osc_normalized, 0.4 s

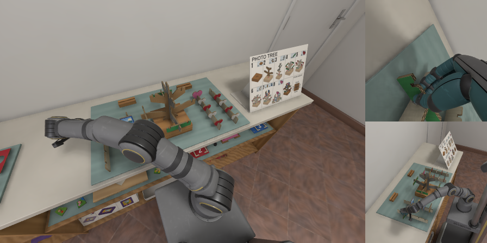R 503 356 49, 0 -26 -97, 100 0 0, 2, tips 13 32 105, 18 47 105, 3 46 105. Base. Head -23 51. Camera 10 130 577, 58 -25 -78, -39 -92 0

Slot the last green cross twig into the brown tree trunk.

[0.003, -0.007, 0.234, -0.003, 0.000, 0.021, 1.00, 0.000, 0.000, 0.000, 0.000, 0.000, 0.000, 0.000, 0.000, 0.000, 0.000, 0.000, 0.000, 0.000, 0.000]
